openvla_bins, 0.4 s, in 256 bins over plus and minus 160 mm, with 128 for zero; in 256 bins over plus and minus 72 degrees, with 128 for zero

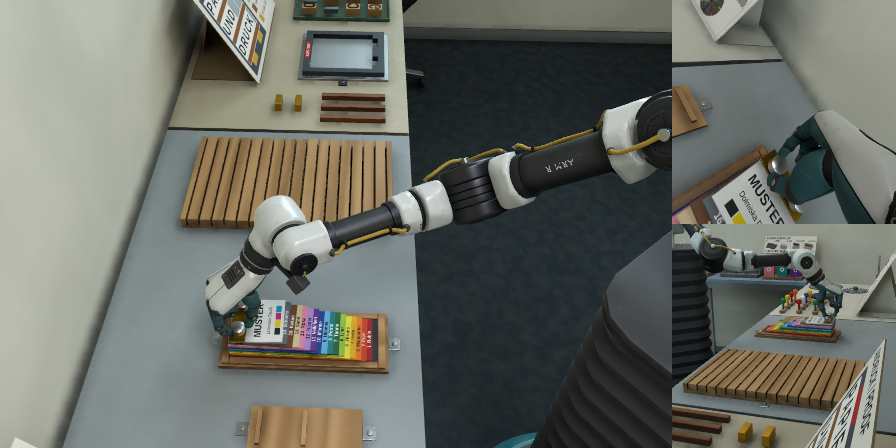R -172 177 1150, 0 67 74, -89 34 -31, 13, tips 16 27 125, 15 66 126, 7 45 70, -10 41 62, -22 41 56. Base. Camera 1853, 0 -68 -74

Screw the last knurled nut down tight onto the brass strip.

128 128 128 128 128 128 22 114 133 128 141 124 128 128 128 128 128 128 128 128 128 128 128 128 128
